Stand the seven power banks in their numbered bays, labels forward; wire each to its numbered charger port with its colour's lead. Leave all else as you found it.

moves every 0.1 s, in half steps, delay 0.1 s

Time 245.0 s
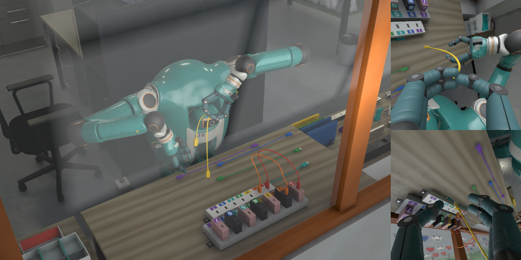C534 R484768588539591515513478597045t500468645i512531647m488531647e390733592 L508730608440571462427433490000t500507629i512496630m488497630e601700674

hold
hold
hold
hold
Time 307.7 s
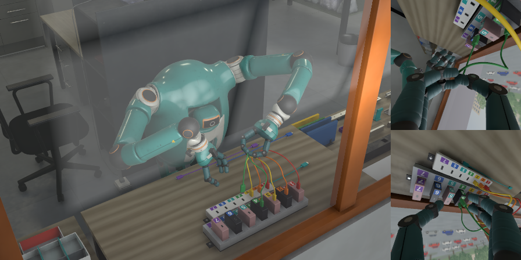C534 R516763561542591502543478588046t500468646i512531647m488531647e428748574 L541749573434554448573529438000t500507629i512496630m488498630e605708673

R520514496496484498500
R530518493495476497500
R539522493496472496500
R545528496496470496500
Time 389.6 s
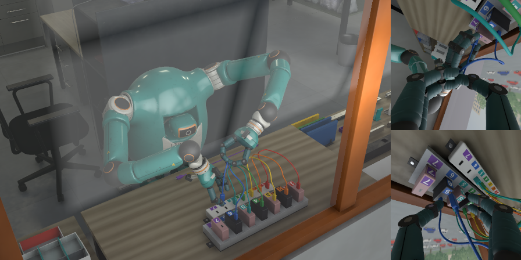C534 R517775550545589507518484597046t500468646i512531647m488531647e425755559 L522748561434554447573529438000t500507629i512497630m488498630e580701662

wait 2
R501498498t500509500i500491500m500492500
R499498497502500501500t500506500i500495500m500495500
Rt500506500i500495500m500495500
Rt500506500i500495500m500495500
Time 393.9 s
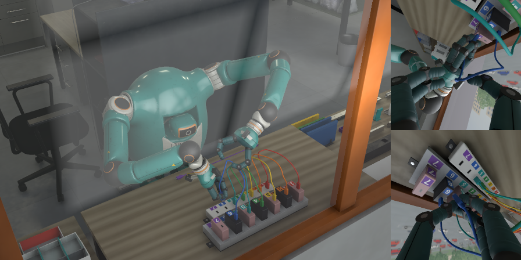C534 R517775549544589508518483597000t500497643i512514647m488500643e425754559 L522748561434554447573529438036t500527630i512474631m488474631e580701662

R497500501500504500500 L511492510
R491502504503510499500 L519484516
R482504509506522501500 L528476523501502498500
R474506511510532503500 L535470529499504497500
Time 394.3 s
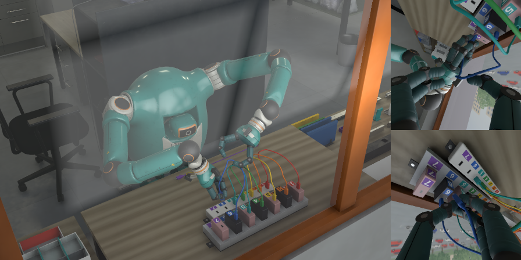C534 R516775550545589506523482595000t500497643i512514647m488500643e423755559 L525746564434554447573529438036t500527630i512474631m488474631e581700667

R468506515513540502500 L533472532497512492500
R463510519514546503500 L523480534496524487500
R461510519514548503500 L511486530492536480500
R462512517514550503500 L505494530491544473500
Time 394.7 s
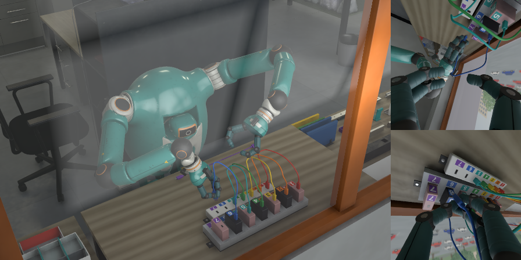C534 R510777553544590501548475584000t500497643i512514647m488500643e417757559 L531741570433557453569523431036t500527630i512474631m488474631e583699671

R473518513514550503500 L501498530490548470500e483486480
R483524512517548502500 L498496530489552470500e481486479
R494532508517548502500 L498498530489554468500
R505536503514548503500 L496498529489552468500
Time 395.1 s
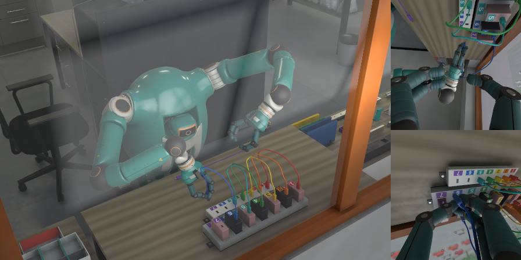C534 R503781556542591495576468557000t500497643i512514647m488500643e412761560 L532740578433569472542505409036t500527630i512474631m488474631e580698668

R511542501516550504500 L496500529489552468500
R513540500514550503500 L495498531489550468500
R518540505513544502500 L497498528490546470500
R524534510513538502500 L496498525492540476500
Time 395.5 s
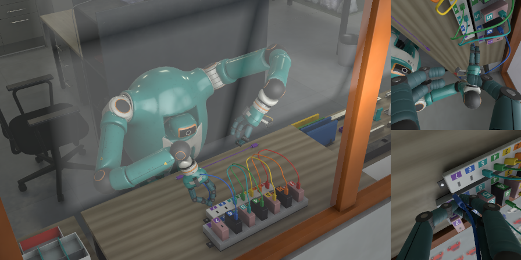C534 R506790556536593490592466517000t500497643i512514647m488500643e416767562 L531740586447584492498490401036t500527630i512474631m488474631e575694663

R534526517508528502500 L498500517495528484500
R542518523504518502500 L497500510496516489500
R544512529502508501500 L500500504498508495500
R542506528
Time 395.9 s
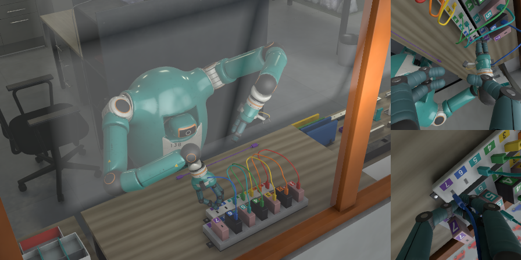C534 R512795560533594488594467498000t500497643i512514647m488500643e424769563 L531740589455589498479487403036t500527630i512474631m488474631e574692662

R532504521
R520502510
R507502504
hold
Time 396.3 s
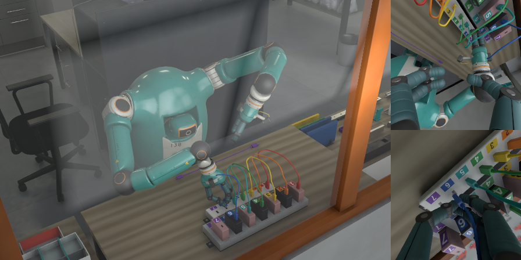C534 R519797564533594488594467497000t500497643i512514647m488500643e431770564 L531740589456590498478487403036t500527630i512474631m488474631e574692662

hold
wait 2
R500500500502498501500
R502502501503496499500
R502504501503494499500
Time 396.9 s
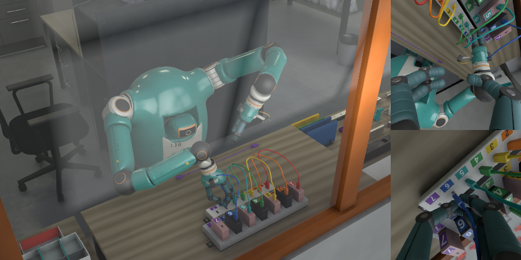C534 R519797564533594489594467498000t500497643i512514647m488500643e431770564 L531740589456590498478487403036t500527630i512474631m488474631e574692662

R500508500
R500508500502498501500
R500508500
R500506500
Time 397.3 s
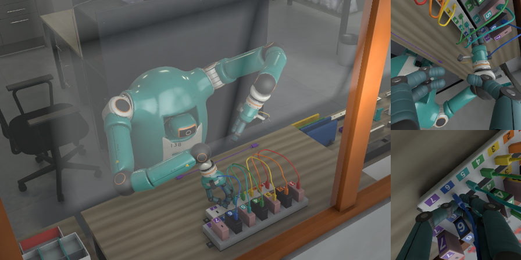C534 R519798565533594491594467500000t500497643i512514647m488500643e431770564 L531740589456590498478487403036t500527630i512474631m488474631e574692662

R500506500t500525483i500472486m500485491
R500506500t500528479i500469483m500483489
Rt500531476i500466481m500480487
R500506500t500532474i500465480m500479486
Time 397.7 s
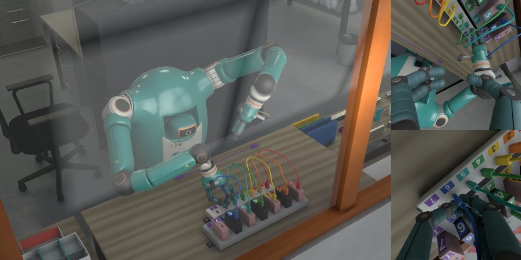C534 R519798565534594491594466500000t500498643i512514647m488500643e430770564 L531740589456590498478487403036t500527630i512474631m488474631e574692662

Rt500532475
hold
hold
R498508499500500500500
R498514499
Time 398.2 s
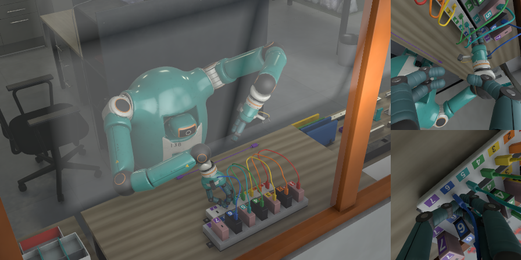C534 R520798565534594491594466500000t500498642i512514647m488499642e430771564 L531740589456590498478487403036t500527630i512474631m488474631e574692662

R498520499501500498500
R498526499502500496500
R498532499
R498536499503500499500
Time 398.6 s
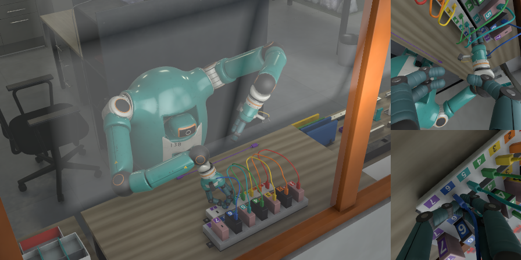C534 R519800565536593492593464500000t500500642i512515647m488499642e429772565 L531740589456590498478487403036t500527630i512474631m488474631e574692662

R501534498 L501500498
R501530498502500501500t500528479m500482489
hold
hold
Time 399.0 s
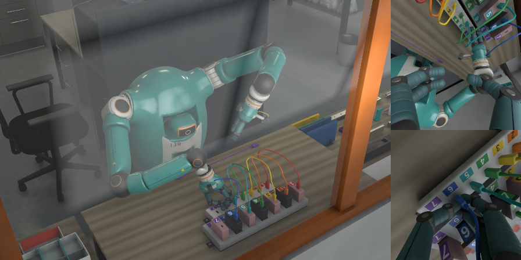C534 R519802564539592493592461500000t500502640i512517648m488497641e426774565 L530740589456590498478487403036t500527630i512474631m488474631e574692662

R505528498
hold
hold
R505526498 L506500501499504497500t500494500i500509500m500508500
R504522500 L508502506498510495500i500511500m500511500
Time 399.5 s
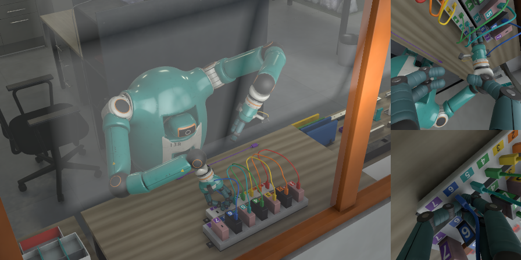C534 R519802564539592493592461500000t500502640i512517648m488497641e426774565 L530740589456590498478487403036t500527630i512474631m488474631e574692662

R504516500 L511506514496518489500i500505500m500507500
R504512500 L515510523495528484500i500505500m500505500e497484514
R504506500 L517512533493538478500t500498500m500503500e496482516
R504502500t500526480i500463481m500484490 L519514541491544473500t500498500
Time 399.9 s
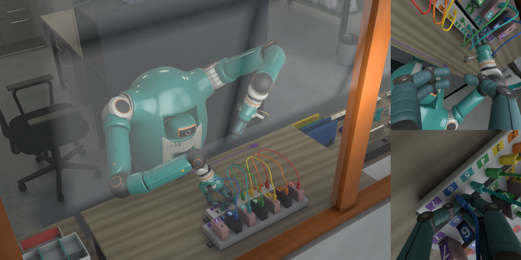C534 R519802564538592493592462500000t500502640i512517648m488496641e427774565 L532742593463593501464487408022t500521630i512482631m488483631e574691664

R504500500t500516488i500471486m500493495 L521512547489548470500t500496500
R503500499t500494500i500490495m500511503 L520522548490548470500t500499499i500502499
R503498499t500478504i500503498m500524505 L519520546491550473500t500496497i500505498m500504498
Rt500475505i500506498m500526505 L519522541491552478500t500499499i500502499m500501499
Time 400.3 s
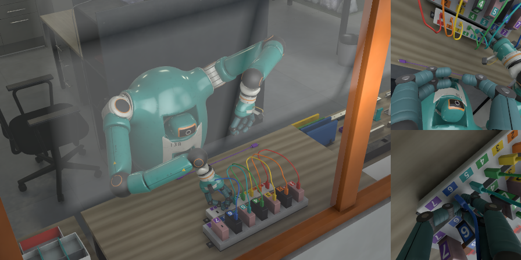C534 R519801564537593493593463500000t500500640i512517648m488498641e427773565 L537745603485599503432492427016t500518630i512485631m488485631e575688670

R500494500t500479506i500507499m500526506 L517526538495552484500t500495498i500503498m500503498
R497492501m500512502 L514530534496552489500t500499502i500498501m500498501e517506524
R497488505502500501500t500492502i500502500m500503501 L514534530498552495500
R495480509i500500501m500499500 L514534525499552497500
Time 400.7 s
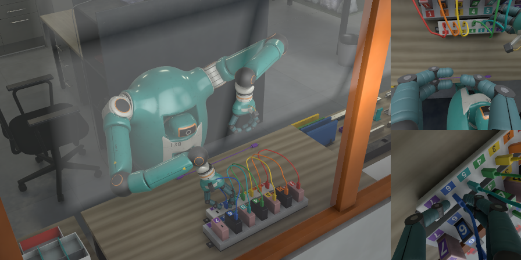C534 R519800565537593493593463500026t500480645i512522646m488523646e428772565 L541751612499600500408499460010t500515628i512488629m488487629e579689676

R494470521i500499500 L512532524500554500500
R486468536t500497500i500503500m500503500 L511536526502554501500
R482468554 L511536526502554501500
R478470570 L512536524500554500500e517520520
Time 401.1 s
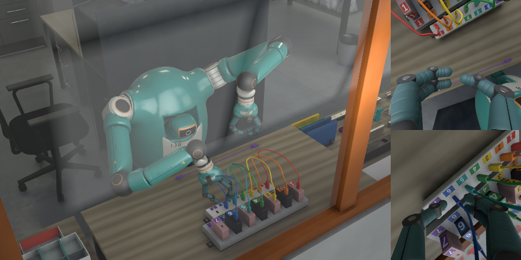C534 R517794569537593493593463500032t500474646i512523646m488524647e428771564 L544758618500600500400500501013t500516630i512486631m488485630e584694680

R475472577500496500500e498478490 L512536524500554500500e516518522
R468474571498490499500t500496500i500504500m500504500e489460481 L512536524500554500500e516520522
R460476552496482500500t500495500i500505500m500505500e477468484 L512538524502554501500e517524520
R454472528494472499500 L512534524502554501500e514520521
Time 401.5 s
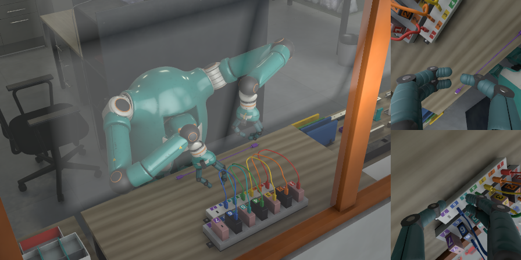C534 R510787586538592494592462505039t500471646i512527646m488528647e426764561 L547767624500600500411500546013t500516630i512486631m488485630e588700686

R443472502492462498500 L512536524500552500500
R433474482487454498500 L511542523500548500500
R431470467486448497500 L507552517500540500500
R430470462486446497500 L507564513500532500500
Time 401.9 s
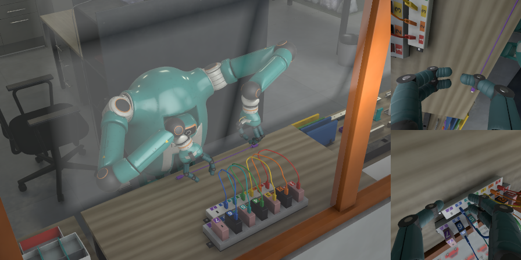C534 R497780586541591498585462536046t500468646i512531646m488531647e409760560 L549775629500600500435500576013t500516630i512486631m488485630e591705690

R430470462486446497500 L505576507500520500500
R430470462486444497500 L504584504500510500500e508532484
R430472462485446499500 L501578503500506500500
R430470462485446499500 L500566500
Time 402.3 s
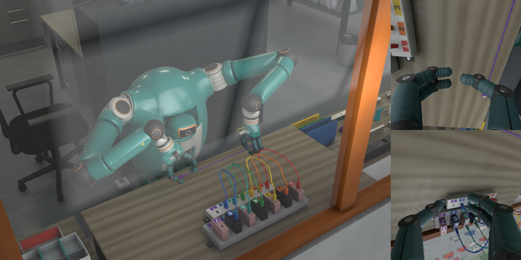C534 R483774579543590505565465567046t500468646i512531646m488531647e394756562 L550790631500600500445500584013t500516630i512486631m488485630e593711688

R431470463486446497500 L500546500
R435472465486448497500 L500528500
R443476471487456498500 L500512500
R455482477489464499500
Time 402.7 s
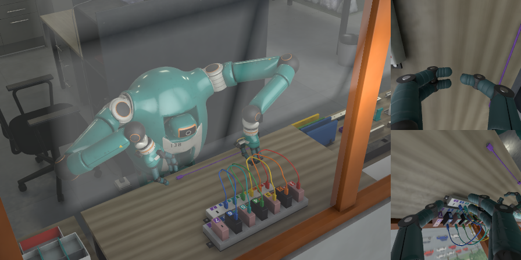C534 R468767571542590512532473591046t500468646i512531646m488531647e379752567 L550801631500600500446500584013t500516630i512486631m488485630e594716685

R472488484494476499500
R483494489496486500500
R492498494497494501500
hold
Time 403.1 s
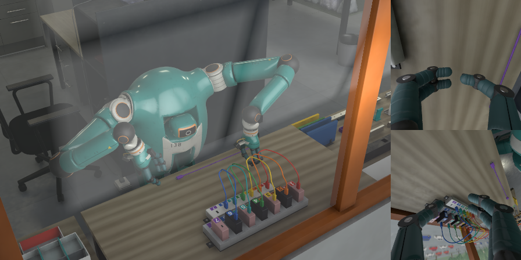C534 R461764567540590516513478597046t500468646i512531646m488531647e375751569 L550801631500600500446500584013t500516630i512486631m488485630e594716685

R500500500
hold
hold
B496500500
B484498500
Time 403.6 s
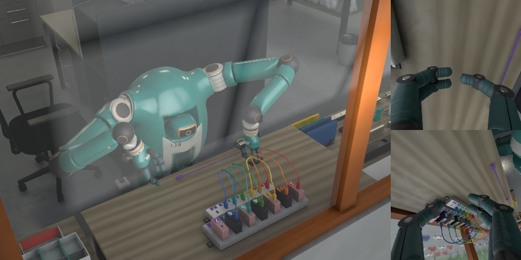C534 R461764566539591515513478597046t500468646i512531646m488531647e375751569 L550801631500600500446500584013t500516630i512486631m488485630e594716685

B469495500
B456492499
B449491499
B450492499
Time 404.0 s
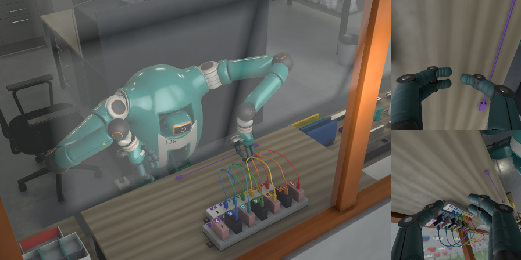C534 R453764575539591516513478597046t500468646i512531646m488531647e367751578 L542801639499600500446500584013t500516630i512486631m488485630e586716694

B456493500
B469495500
B485497500
hold
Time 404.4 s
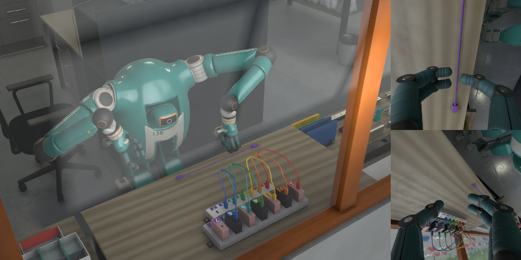C534 R439764591540591515513478597046t500468646i512531646m488531647e354751593 L528801655500600499446501584013t500516630i512486631m488485630e573716708

hold
hold
hold
hold
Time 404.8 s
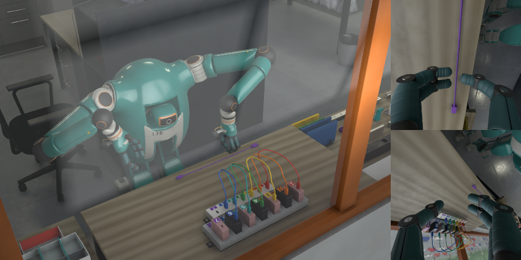C534 R439764590539591515513478597046t500468646i512531646m488531647e354751593 L529802654500600500446500584013t500516630i512486631m488485630e573716708

hold
hold
hold
hold
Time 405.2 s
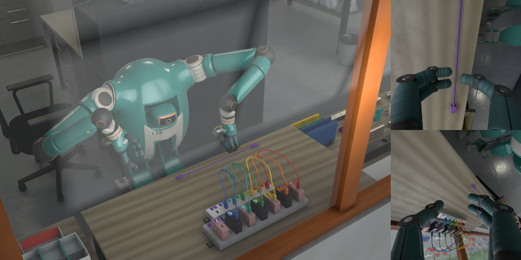C534 R439764590539591515513478597046t500468646i512531646m488531647e354751593 L528801654500600500446500584013t500516630i512486631m488485630e572716709

hold
hold
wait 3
L500502500
L500508500
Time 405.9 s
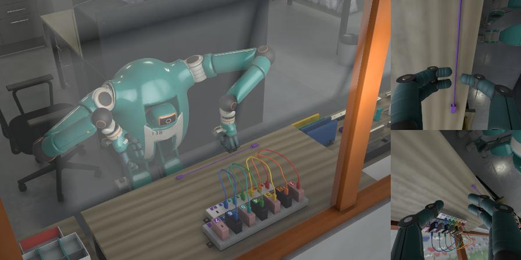C534 R439764591540591515513478597046t500468646i512531646m488531647e353751593 L528801654500600500446500584013t500516630i512486631m488485630e572716709

L502518501
L503532499
L503542499
L501542498
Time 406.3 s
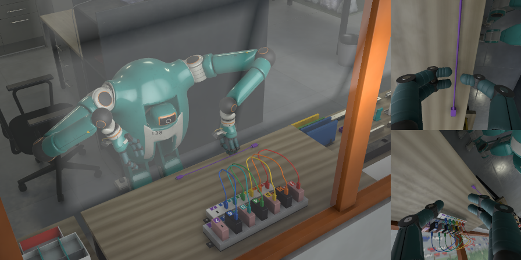C534 R439764591540591515513478597046t500468646i512531646m488531647e353751593 L529805654500600500446500584013t500516630i512486631m488485630e573718708

L500536500
L502528501
L500520500
L500510500
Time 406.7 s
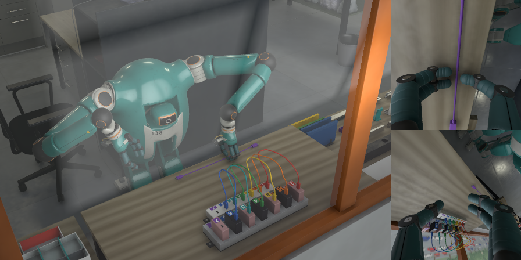C534 R439764591540591515513478597046t500468646i512531646m488531647e353751593 L529813654500600500446500584013t500516630i512486631m488485630e573723705

L500510500
Lt500495500i500504500m500504500
Lt500496501
Lt500496501i500504501m500504501
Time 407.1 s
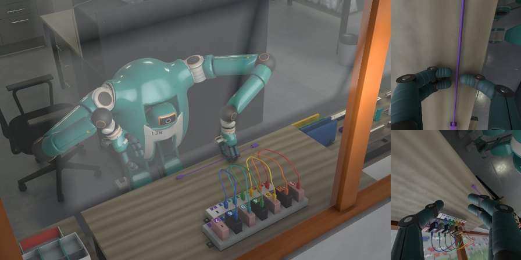C534 R439764591539591515513478597046t500468646i512531646m488531647e353751594 L529814654500600499446500584009t500513628i512487630m488487630e573723705

Lt500497501i500504501m500504501
Li500504501m500504501
Lt500498501i500504501m500504501
Lt500497501i500504501m500504501
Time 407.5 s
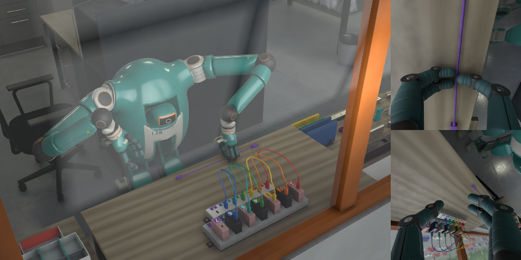C534 R439764591540591515513478597046t500468646i512531646m488531647e353751593 L529814654500600499446501584002t500510628i512491630m488491630e573724705

Li500504501m500504501
Lt500497501i500504501m500504501
Lt500497501i500504501m500504501
Lt500501500i500505500m500505500
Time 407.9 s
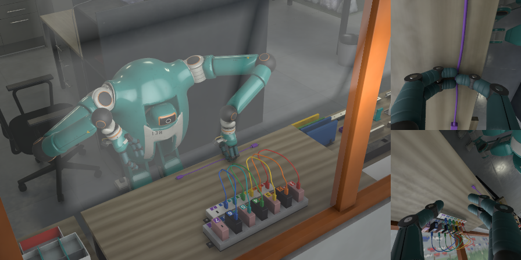C534 R439764591540591515513478597046t500468646i512531646m488531647e353751593 L529814654500600499446501584000t500508629i512494630m488494630e573723705

Lt500501500i500505500m500505500
Lt500499499i500501499m500501499
Lt500496499i500501499m500502499
Lt500495498i500502498
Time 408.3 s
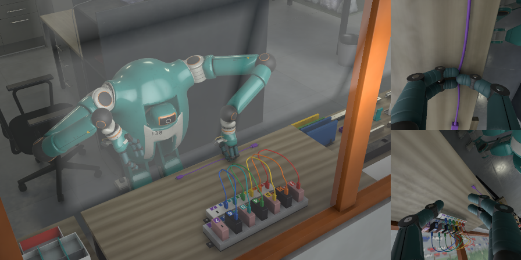C534 R439764590539591515513478597046t500468646i512531646m488531647e354751593 L529814654500600499446501584000t500509629i512496630m488496630e573723705

Lt500496499
hold
hold
hold
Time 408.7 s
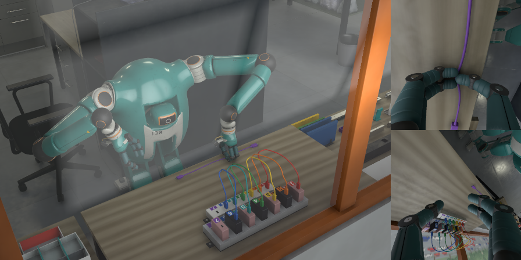C534 R439764591540591515513478597046t500468646i512531646m488531647e353751593 L529814654500600499446501584000t500508629i512496630m488495630e573723705

L500508504
L500506504t500494497i500505498m500505498
L500502504t500490494i500508496m500508496
L501496503t500488492i500510494m500510494
L499486502
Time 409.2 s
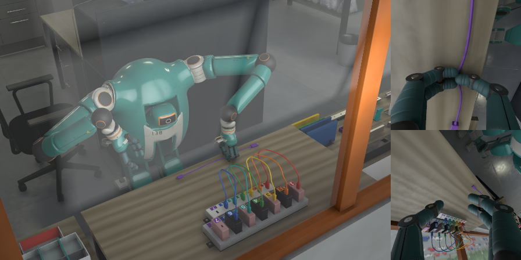C534 R439764590540591515513478597046t500468646i512531646m488531647e353751593 L529814654500600500446500584000t500507629i512496630m488496630e573723705

L499476502
L500464500i500510494
L500452500e495466511
L500442500
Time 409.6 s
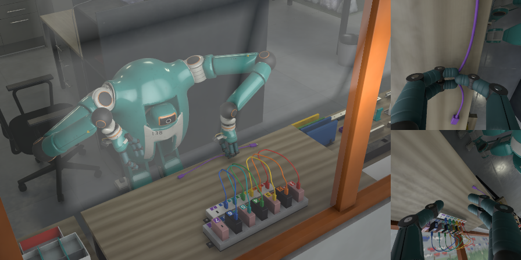C534 R439764591540591515513478597046t500468646i512531646m488531647e353751593 L529809654500600500446500584000t500507629i512496630m488496630e573721707

L498434499
L499430502501496503500
L499426502502494505500
R504504497 L500424500502494505500
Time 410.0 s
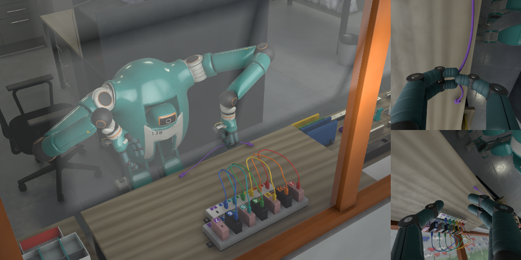C534 R439764590540591515513478597046t500468646i512531646m488531647e353751593 L529794654499600499445500584000t500507629i512496630m488496630e572713711

R508506493 L501424498502492505500
R510508489 L500428500501490507500
R513508488 L502430501500488509500e491474522
R513508488 L502438501502486510500
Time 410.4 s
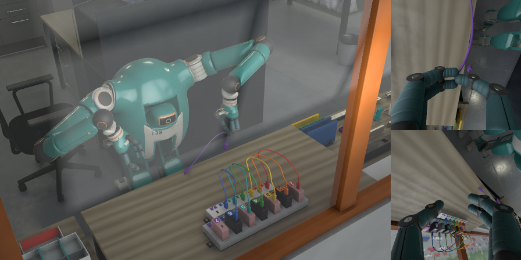C534 R440765589539591515513478597046t500468646i512531646m488531647e355751593 L529777654495600500440497580000t500507629i512496630m488496630e571707717

R512508490 L500446500501484512500
R513510488 L494450495503482513500
R513510488 L488450487502480514500
R510508489 L477454479501478516500
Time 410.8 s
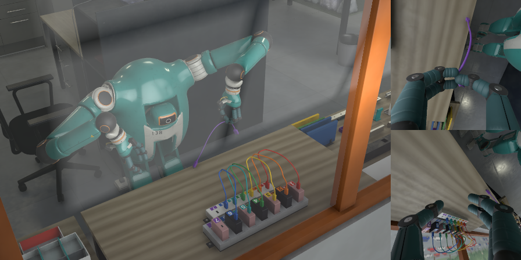C534 R443767587539591515513478597046t500468646i512531646m488531647e357753592 L528764654486599499432491572000t500507629i512496630m488496630e570704721

R506504492500498500500 L467456472501476516500
R504504496 L456456462502472519500e491484473
L446456455502470523500e487478469
L435458447501468525500
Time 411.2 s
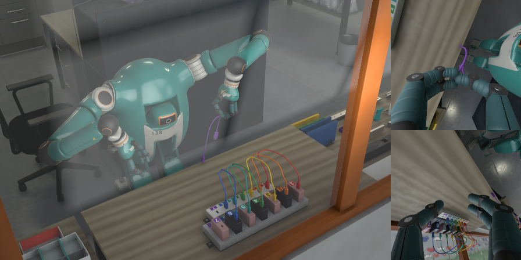C534 R444768585539591516512478597046t500468646i512531646m488531647e359753591 L521754648474596496421481558000t500507629i512496630m488496630e568701717

L425460440501464525500
L416460431502462528500
L410462426502460528500
L408464425502460528500e471478447
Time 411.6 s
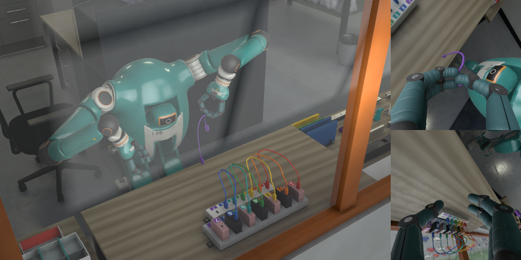C534 R445768585539591516512478597046t500468646i512531646m488531647e359754591 L502744632456589487413462532000t500507629i512496630m488496630e563697703

L411464428500462527500
L417466434500462527500
R500500500 L425472440499466524500
L437476448499472520500
